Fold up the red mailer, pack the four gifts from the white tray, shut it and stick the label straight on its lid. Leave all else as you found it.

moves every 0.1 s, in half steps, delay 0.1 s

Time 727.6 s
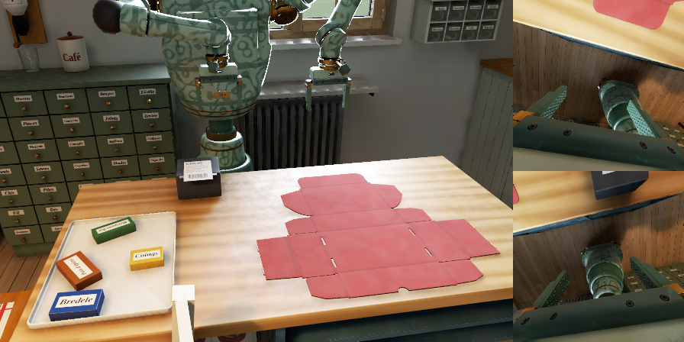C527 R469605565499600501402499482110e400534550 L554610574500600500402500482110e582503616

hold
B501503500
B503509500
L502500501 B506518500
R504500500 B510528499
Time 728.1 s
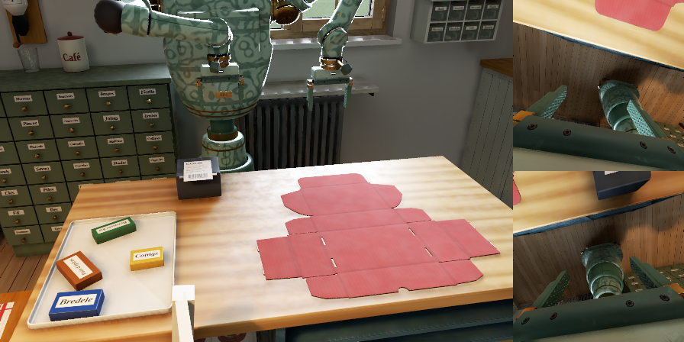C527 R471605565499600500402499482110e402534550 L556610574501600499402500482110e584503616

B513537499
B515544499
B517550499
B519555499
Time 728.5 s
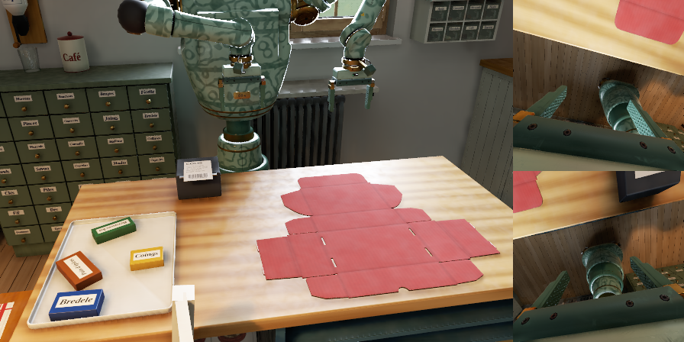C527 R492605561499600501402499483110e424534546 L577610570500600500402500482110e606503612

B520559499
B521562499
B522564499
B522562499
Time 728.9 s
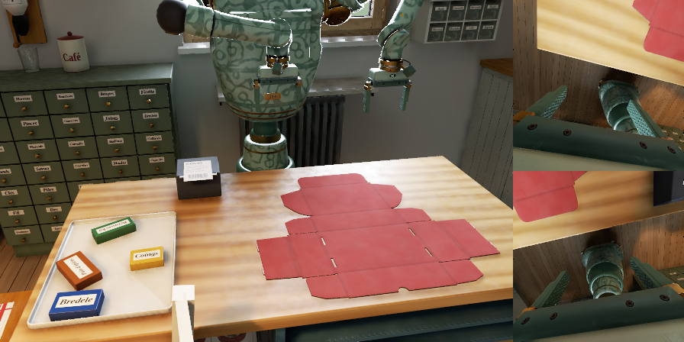C527 R517605557499600501401499483110e444534543 L602610566500600500402500483110e627503608

B521561499
B520557499
B518553499
B516547500
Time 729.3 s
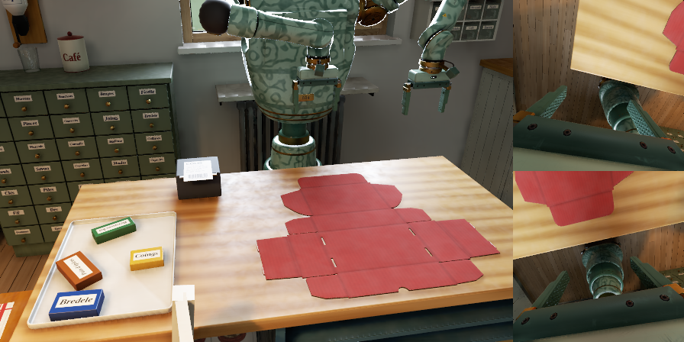C527 R548605552499600501401499483110e478534537 L633610560500600500401500483110e661503602

L497498501 B514541500
B511533500
B508523499
B505515499
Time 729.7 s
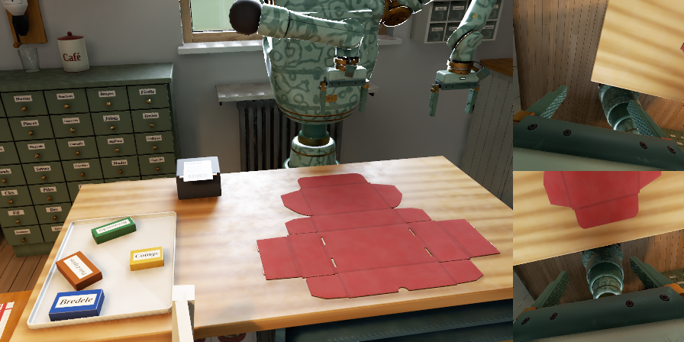C527 R563605550499600501401499483110e492534535 L648610558500600500401500483110e674503600

hold
hold
hold
hold
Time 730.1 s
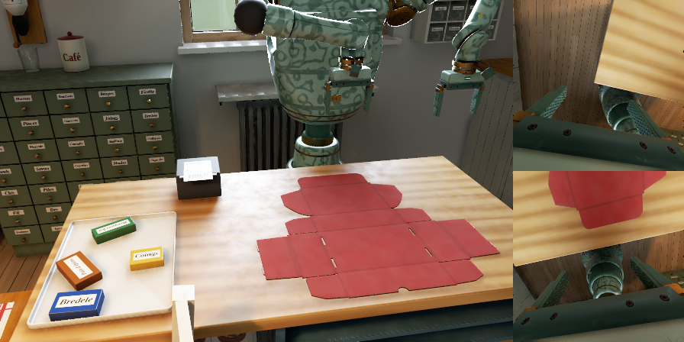C527 R564605549499600501401499483110e495534535 L649610557500600500401500483110e678503599

hold
hold
R499510502e504498498 L499510502e491502492
R499528502e508504495 L499528502e484510483
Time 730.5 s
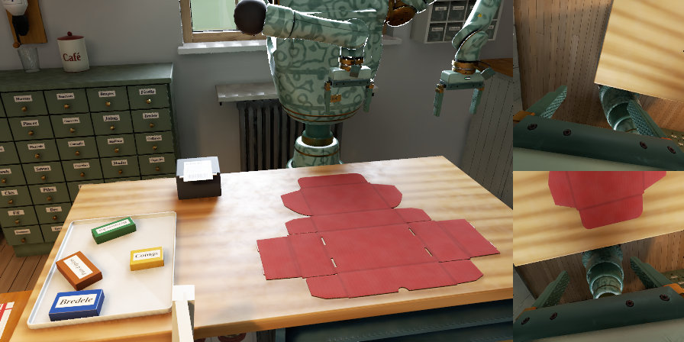C527 R564606549499600501401499483110e495534535 L650610557500600499401500483110e678503599

R500542500e509514494 L500542500e485522479
R501546498e510520492 L501546498e488528478
R500540500e508520491 L500540500e491528485
R499532502e505520491 L499532502e494526491
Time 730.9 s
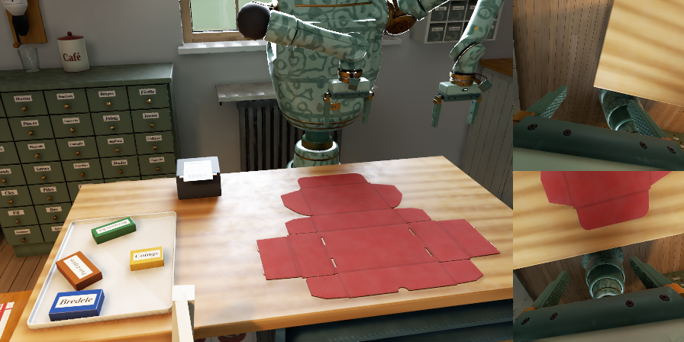C527 R564615549499600501401499483110e497537534 L650620557500600500401500483110e675507594

R499520502e504512493 L499520502e496518500
R499506502e504498498 L499506502e496506502
Le497498501
hold
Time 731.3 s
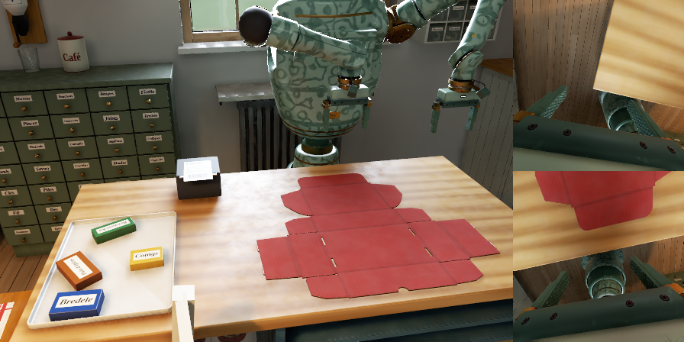C527 R564619549499600500401499484110e498539532 L649623557500600499401500483110e674511594

hold
hold
hold
R502500504503500499500
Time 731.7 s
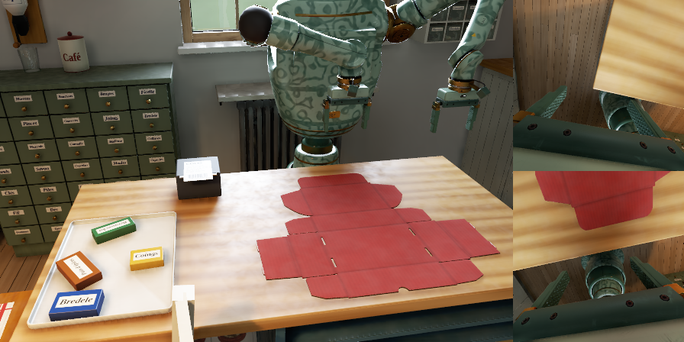C527 R564619549499600500401499484110e498539532 L649623557500600499401500483110e674510594

R504500509506500499500
R507500516509500496500e498504499
R510500522516500493500e496502500
R514498527520500491500e496506500
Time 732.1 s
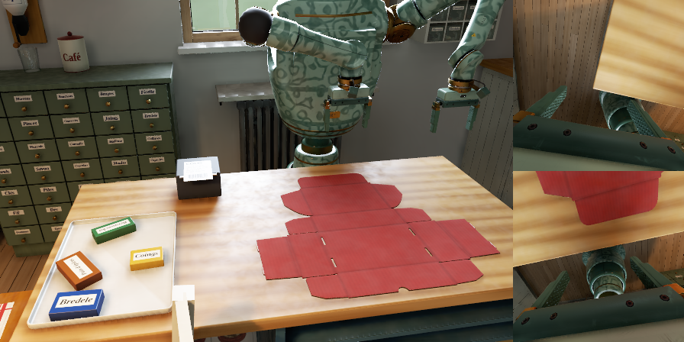C527 R566619552501600506401502483110e498540532 L649623557500600500401500483110e674510594

R518496532523502489500e489510498
R523492535527504486500e489512498
R530488539531504484500e488516497
R536482541534506479500e489518498
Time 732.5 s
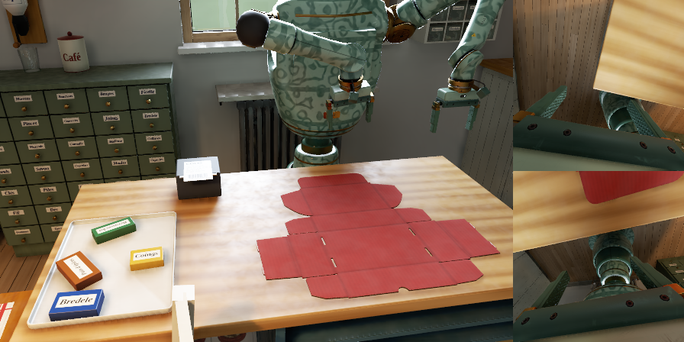C527 R570618559511596525402514487110e497541532 L649623557500600499401500483110e674510594

R541474537536510475500e487518499
R548466532538514472500e482522498
R557458526541518469500e482522498
R563450513540524466500e484522499
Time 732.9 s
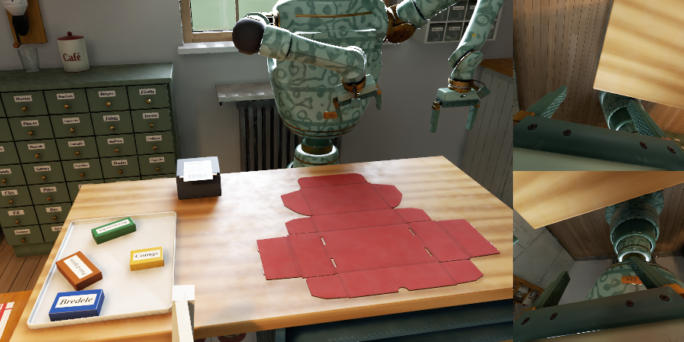C527 R582610568535578551407537506110e493546531 L649623557500600499401500483110e674510594

R565444498538530465500e481524500
R566440480536536464500e478526501
R566438458536542464500e480528502
R563438433535548465500e477528502
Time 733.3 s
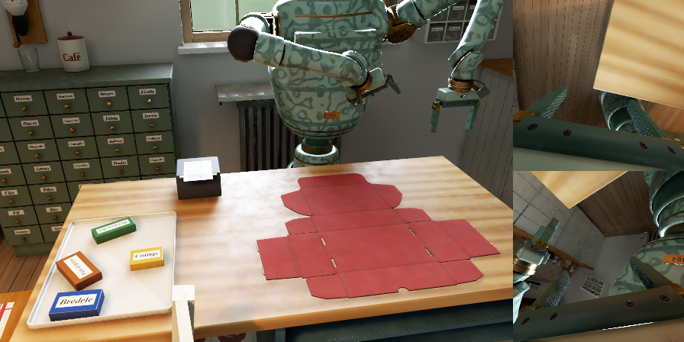C527 R595599565563553557423552537110e491550531 L649623557500600499401500483110e674510594

R555446411532554468500e477530502
R541458391530560474500e476530504
R528474371530566481500e478530505
R511492361528568489500e477530507
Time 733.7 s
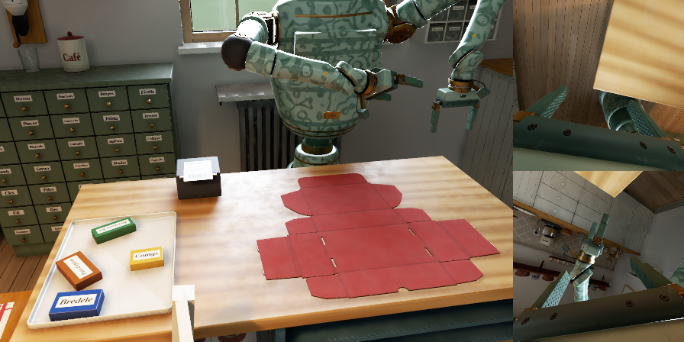C527 R606589544591526533458551575110e486556532 L649623557500600499401500483110e674510594

R491512354528568496500e477530507
R471534353528568503500
R454552354530570512500e479530508
R438554353537574516500e481526507
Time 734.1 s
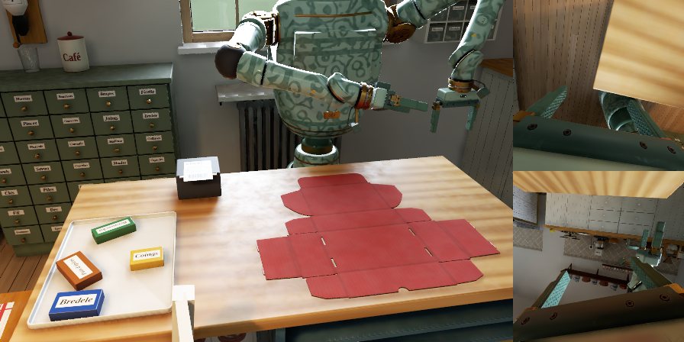C527 R602595507595525482510530595110e481563534 L649623557500600499401500483110e674510594

R426552361543576517500e487522506
R414550377548576518500e491520506
R404552403550572519500e494518506
R399558431550566519500e494518506
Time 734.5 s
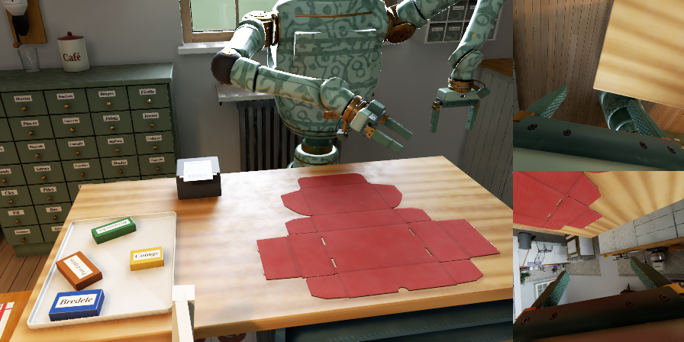C527 R586605483574547451553505585110e479566535 L649623557500600499401500483110e674510594

R398560456550558522500e495518504
R402558480550552522500e495516504
R408554500550546519500e498514503
R416546514548538518500e498510503
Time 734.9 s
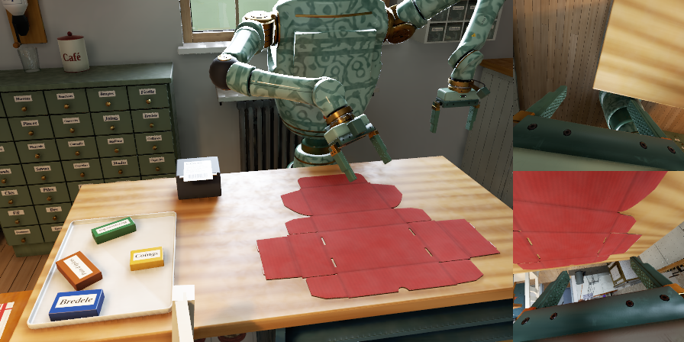C527 R565619475542575450584489554110e477570536 L649623557500600500401500483110e674510594

R426538525545530518500e498510503
R433530532542526516500e498510503
R441524534538520514500e498508503
R447516536535516512500e496506502
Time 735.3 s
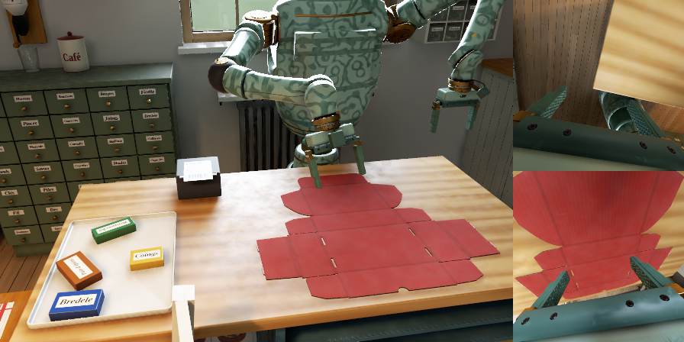C527 R549627481523593471594486530110e476573537 L649623557500600500401500483110e674510594

R457510535530512512500e499508502
R464508532527508510500e502510501
R469504528524506507500e502508501
R474500524519506507500e500502500
